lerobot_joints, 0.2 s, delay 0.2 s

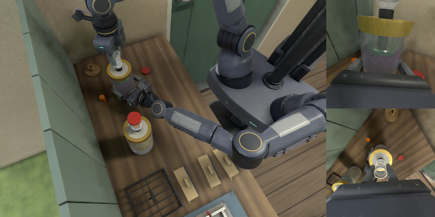R joints 5 18 -19 77 -13 78 38, 455 -426 230, 0 0 -100, -85 -52 -1, 33. L joints -18 100 55 58 39 8 55, 456 -432 71, 8 -98 -19, -100 -8 0, 91. Torso joints 504. Base. Camera 662 9 764, -32 -31 -90, -72 70 1
{"right_j1.pos": 4.7, "right_j2.pos": 18.2, "right_j3.pos": -18.6, "right_j4.pos": 76.5, "right_j5.pos": -12.9, "right_j6.pos": 78.4, "right_j7.pos": 38.1, "right_grip.pos": 30, "left_j1.pos": -18.5, "left_j2.pos": 100.1, "left_j3.pos": 55.0, "left_j4.pos": 58.0, "left_j5.pos": 38.6, "left_j6.pos": 7.8, "left_j7.pos": 55.5, "left_grip.pos": 83, "t1.pos": 503.5, "forward.pos": 0.0, "left.pos": 0.0, "turn_left.pos": 0.0}

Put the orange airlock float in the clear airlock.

{"right_j1.pos": 4.6, "right_j2.pos": 18.1, "right_j3.pos": -18.5, "right_j4.pos": 76.2, "right_j5.pos": -13.0, "right_j6.pos": 78.8, "right_j7.pos": 38.2, "right_grip.pos": 44, "left_j1.pos": -18.5, "left_j2.pos": 100.1, "left_j3.pos": 54.9, "left_j4.pos": 57.9, "left_j5.pos": 38.7, "left_j6.pos": 7.9, "left_j7.pos": 55.5, "left_grip.pos": 74, "t1.pos": 503.8, "forward.pos": 0.0, "left.pos": 0.0, "turn_left.pos": 0.0}
